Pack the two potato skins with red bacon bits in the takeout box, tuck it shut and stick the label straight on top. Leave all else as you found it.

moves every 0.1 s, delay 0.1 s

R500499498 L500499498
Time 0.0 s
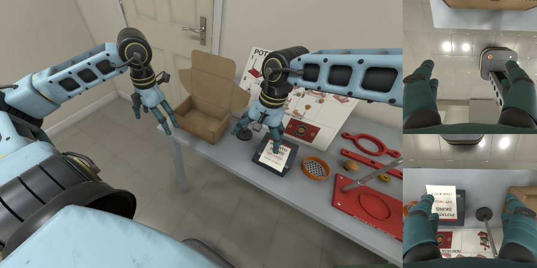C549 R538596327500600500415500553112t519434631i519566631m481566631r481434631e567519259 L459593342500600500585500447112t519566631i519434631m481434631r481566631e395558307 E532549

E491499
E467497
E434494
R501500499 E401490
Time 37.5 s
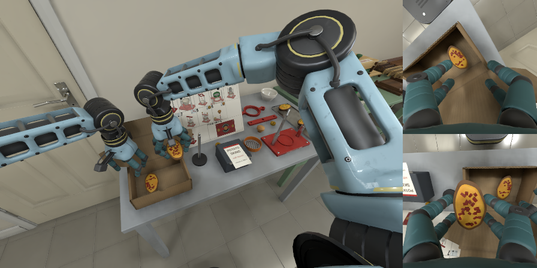C544 R471608336511599503407511464046t519467631i519529631m481529631r481469631e533528316 L435612326497600504407496536056t519536631i519464631m481464631r481536631e394545260 E478544

R485566499 L479474494501538497500
R491562499 L480473494501538497500
R495555499 L480474495501537497500
R498548499 L480476500501534497500
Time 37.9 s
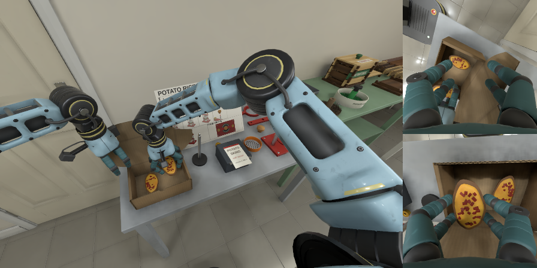C544 R465633336510599503407511464046t519467631i519529631m481529631r481469631e525541317 L427602324504600505437499578056t519536631i519464631m481464631r481536631e388543253 E478544

R500541500 L480481507500529498500
R501532500 L481488519500520499500
R501524500e497521501 L483494528500512499500
R502515500e499517502 L487499528
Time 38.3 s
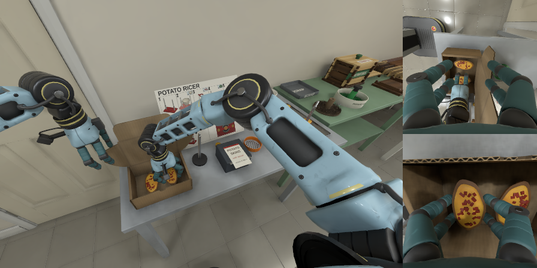C544 R465645336510599504407511464046t519467631i519529631m481529631r481469631e522549318 L420597328508600503460500592056t519536631i519464631m481464631r481536631e390544255 E478544

R501509499 L491500522
L496500512
L499500504501500501500
hold
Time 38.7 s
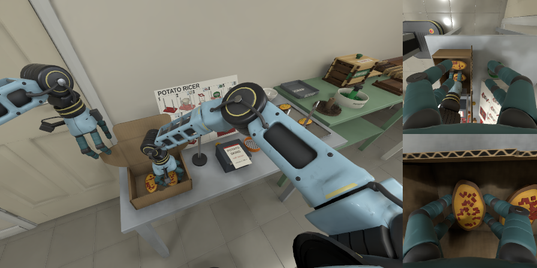C544 R465649336510599504407510464046t519467631i519529631m481529631r481469631e522552318 L417597335509600503463501593056t519536631i519464631m481464631r481536631e393544259 E478544

hold
hold
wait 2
L501499500
hold
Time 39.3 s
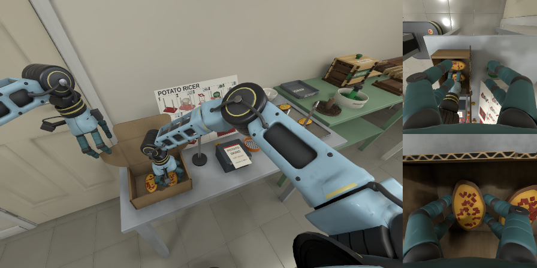C544 R465649336510599504407510464046t519467631i519529631m481529631r481469631e522552318 L417597335508600503463500593056t519536631i519464631m481464631r481536631e393545259 E478544

hold
hold
Lt500495500i500505500m500505500r500495500
R501498499t500501500i500498500m500498500r500502500
R501495500t500498500i500504500m500504500r500497500 Lt500495500i500505500m500505500r500495500
